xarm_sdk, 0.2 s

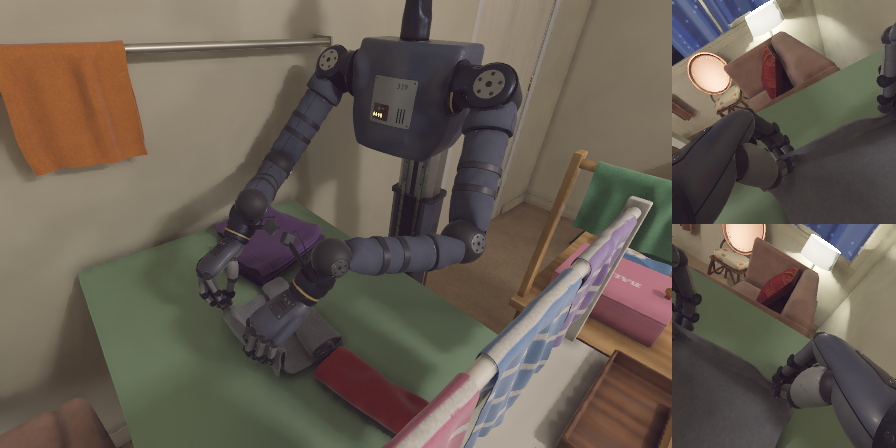R 635 -51 890, 13 19 -97, 99 -10 11, 1, tips 15 37 126, 21 51 126, 3 54 127, -13 47 122, -28 49 110. L 651 102 890, 9 -21 -97, -99 10 -11, 2, tips 16 -41 123, 22 -57 124, 4 -58 125, -12 -53 121, -28 -55 109. Base. Camera 905 490 1441, -65 -55 -53, -66 75 3
right.set_servo_cartesian([634.7, -51.0, 889.8, 173.7, -11.8, 85.5])
right.set_gripper_position(6)
right.move_thumb(15.0, 36.9, 125.9)
right.move_index(21.3, 51.3, 125.9)
right.move_middle(3.3, 53.8, 126.9)
right.move_ring(-12.7, 47.1, 122.2)
right.move_little(-27.9, 49.3, 109.5)
left.set_servo_cartesian([650.7, 101.5, 890.5, -173.5, -11.7, -96.9])
left.set_gripper_position(15)
left.move_thumb(16.3, -41.0, 122.7)
left.move_index(21.6, -57.3, 124.5)
left.move_middle(4.4, -58.2, 125.0)
left.move_ring(-12.3, -53.4, 121.3)
left.move_little(-27.9, -55.5, 109.1)
base.move(0.0, 0.0, 0.0)

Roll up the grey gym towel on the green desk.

right.set_servo_cartesian([613.9, -49.3, 909.4, 173.8, -11.7, 85.5])
right.set_gripper_position(0)
right.move_thumb(18.1, 69.3, 112.0)
right.move_index(19.3, 34.4, 119.1)
right.move_middle(4.4, 43.5, 122.0)
right.move_ring(-12.6, 47.6, 121.9)
right.move_little(-27.8, 49.3, 109.5)
left.set_servo_cartesian([629.7, 103.8, 910.6, -173.7, -11.8, -96.9])
left.set_gripper_position(0)
left.move_thumb(17.6, -60.5, 113.7)
left.move_index(20.6, -46.0, 120.1)
left.move_middle(4.8, -52.0, 122.3)
left.move_ring(-12.3, -53.3, 121.3)
